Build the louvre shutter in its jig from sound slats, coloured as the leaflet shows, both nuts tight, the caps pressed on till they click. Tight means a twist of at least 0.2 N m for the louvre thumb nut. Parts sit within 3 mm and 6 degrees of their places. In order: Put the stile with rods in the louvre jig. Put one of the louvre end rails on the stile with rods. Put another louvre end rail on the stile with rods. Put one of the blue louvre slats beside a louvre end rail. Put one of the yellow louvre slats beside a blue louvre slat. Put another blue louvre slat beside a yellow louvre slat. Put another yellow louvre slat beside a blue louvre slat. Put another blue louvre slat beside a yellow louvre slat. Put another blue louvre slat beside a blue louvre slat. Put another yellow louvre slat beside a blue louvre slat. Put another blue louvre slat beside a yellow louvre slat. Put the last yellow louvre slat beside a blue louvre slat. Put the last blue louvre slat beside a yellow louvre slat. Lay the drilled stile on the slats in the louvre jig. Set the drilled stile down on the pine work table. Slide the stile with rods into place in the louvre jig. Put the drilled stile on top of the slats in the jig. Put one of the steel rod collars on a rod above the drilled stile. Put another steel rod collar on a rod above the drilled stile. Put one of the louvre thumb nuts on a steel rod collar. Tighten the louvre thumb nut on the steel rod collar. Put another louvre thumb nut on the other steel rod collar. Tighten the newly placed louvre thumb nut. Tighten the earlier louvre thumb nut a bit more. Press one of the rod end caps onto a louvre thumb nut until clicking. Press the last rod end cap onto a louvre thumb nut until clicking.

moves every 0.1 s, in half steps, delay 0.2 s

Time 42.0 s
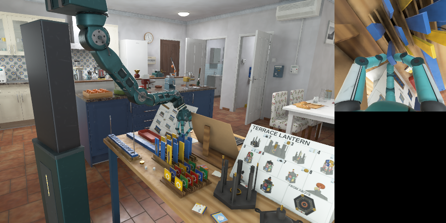C514 R528608548500600500409500540017t500483652i516509653m486508652e463542512

R500478500
R500464500m510495495
R500454500m510495495
R500458500t500504499m510495495
R500470500m510496495
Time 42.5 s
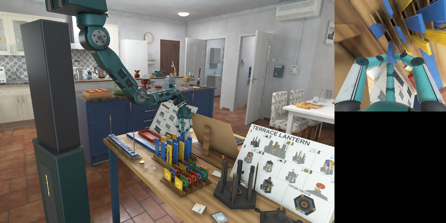C514 R528602548500600500409500541016t500485651i516509653m487508652e463543512

R500486500m510496495
Rm510496495
Rm510497495
Ri487493493m510497495
R500500502500498500500i487493493m510497495
R495498509500490500500m510497495
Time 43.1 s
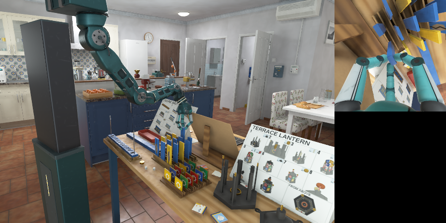C514 R528598548500600500409500540015t500485651i516509653m487508652e463543512

R488498519500480500500i486493493m510498495
R481500526500472500500i486493493m510498495
R478500530498466498500i486493493m511498496
R478500530498462500500t500503499i486493493m511498496
R478500532500462500500i486493493m511498496
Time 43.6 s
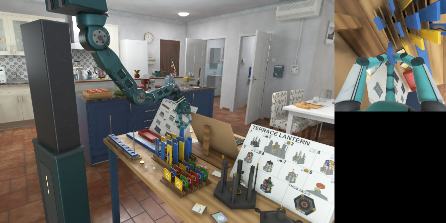C514 R526597552500600500403500526015t500486651i516509653m487508651e460544512

R478500532500464500500i486493493m511499496
R476500531500464500500i486493492m511499495
R470500533500464500500t501502498i486493492m511499495
R462500532500464500500i486493492m511499495
R442500533500466500500i486493493m511499496
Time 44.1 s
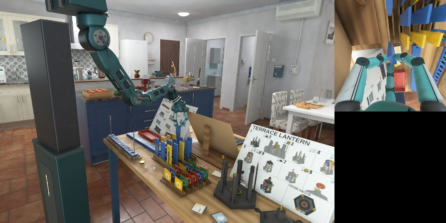C514 R520598561501600499400501492015t500485651i516509653m487508652e456546512

R425498533500470500500i486493493m511499496
R408500531500472500500t501502500i486493493m511500496
R402498531500474500500t501502500i486493493m511500496
R396500530500476500500t501502500i486493493m511500496
R397500532502476500500t501502499i485493493m511500496
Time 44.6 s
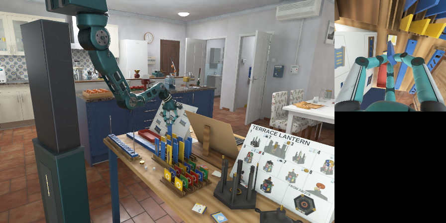C514 R501597569502600498407501464016t500485651i516509652m487508652e445551510

R398500530502476502500t501502499i485493493m511500496
R398498530500476502500t501502499i485493493m511500496
R396498530500476502500t501502499i485493492m511500495
R397500532500476502500t501502499i485493492m511500495
R397500532500476502500t501502499i485493492m511500495
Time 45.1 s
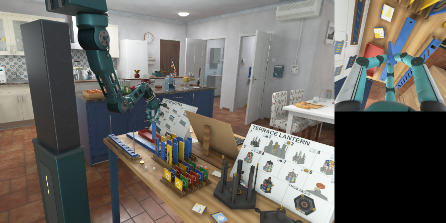C514 R474597577502600499417502444016t500485651i516509653m487508652e434554508

R398500530500476500500t501502499i485493492m511500496
R398498530500476500500t501502499i485493492m510500496
R398498530500474502500t501502499i485493492m510500496
R395498532500474502500t501502499i485493492m511500496
R395500532500476502500t501502499i485494492m511500496
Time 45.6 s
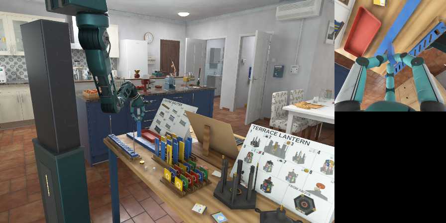C514 R447597586503600500432502427016t500485651i516509652m487508651e426554509

R397498532500476502500t501502499i485494492m511500496
R398498530500476502500t501502499i485494492m511499496
R398498530502476500500t501502499i485494492m511499496
R398498530502476500500t501502499i485494492m511499496
R404500529500476502500t501501500i485494492m511499496
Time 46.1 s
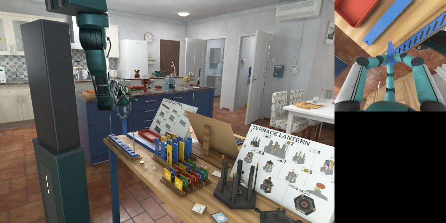C514 R419597594502600499450501414016t500485651i516509652m487508652e417552515

R419506524500480502500t501501500i485494492m511499496
R450516514500488502500t501502499i485494492m511499495
R479522506t501502499i485494492m511499496
R496516502t501502499i485494492m511499496
R500504500502500500500t501502499i485494492m510500496
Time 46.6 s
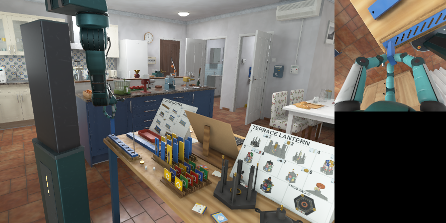C514 R400599599502600500464500407016t500485651i516509652m487508652e411548520

Rt501502499i485494492m511499495
Rt501502499i485494492m511499495
Rt501502500i485494493m511500496
R500504500t501501499i485494492m510500496
R498508502t501502499i485494492m510500496
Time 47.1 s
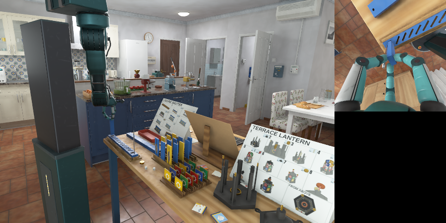C514 R399600600502600500465501407016t500485651i516509652m487508652e411548520

R498510502t501502499i485494492m510500496
R500512502t501502500i485494493m511499496
R500514500t501502500i485494493m511499496
R500514498t501502499i485494492m511499496
R500510498t501502499i485494492m511499496
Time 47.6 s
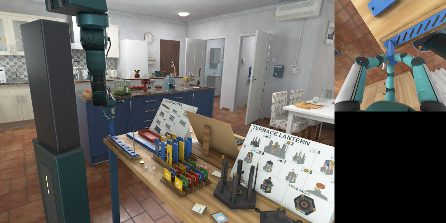C514 R399603600502600500464501407016t500485651i516509652m487508652e411548520

R500508500t501502499i485494492m511499496
Rt501502499i485494492m511499495
Rt501502499i485494492m511499495
Rt501502499i485494492m511499495
Rt501502499i485494492m510500496
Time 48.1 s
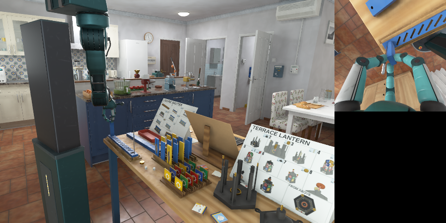C514 R399605600502600500464501407016t500485651i516509652m487508652e411548520

Rt501501500i488495495m508499497
Ri496498498m503500499
Rt500499500i501500500m499500500
hold
Rt500497500i501501500m498501500
Rt500497500m498501500
Rt500497500i502501499m498501500
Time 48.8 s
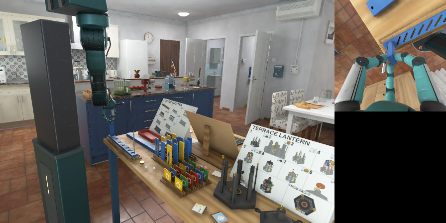C514 R399605600502600500464501407019t500484651i518510653m486508652e411548520

Ri501501499m497502500
Rt500498501
Rt500498501
Rt500498501
Rt500498500m499501500
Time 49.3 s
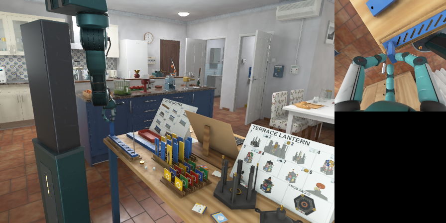C514 R399605600502600500464501407026t500479652i519511652m482511652e411548520

R500498500
R500486500t500499500
R502470498500502502500
R506446497500506502500
R513430493500512502500t500496500i503502500m497502500
R532436484500522502500t500495500i504503500m495503500
R554460472500532502500
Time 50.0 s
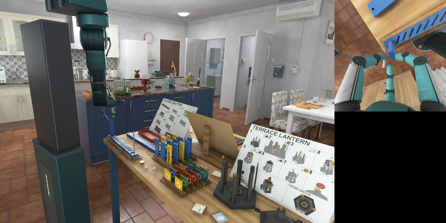C514 R400596600501600501462501408028t500478652i519511652m481511652e411548520

R567482466500538502500
R571496466500538502500
R571500466500538500500
R569502466500538500500
R569502466500538500500
